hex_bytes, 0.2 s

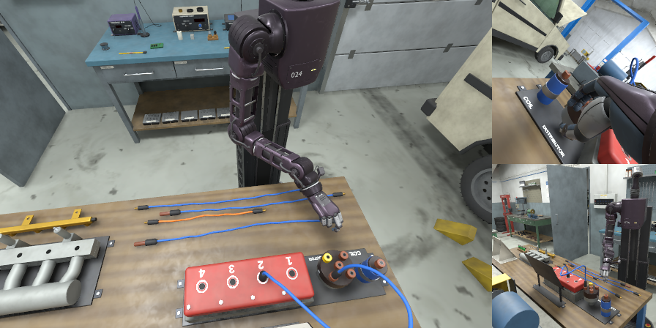R 265 671 304, 22 92 -33, 49 -40 -77, 30, tips 13 18 104, 20 60 105, 6 60 105, -8 34 55, -18 33 50. Base. Camera 803, 0 77 64, 100 1 0

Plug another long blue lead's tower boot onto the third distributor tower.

8547858268B98C2965A0D800800800800800800800800800800800800800800800800800800
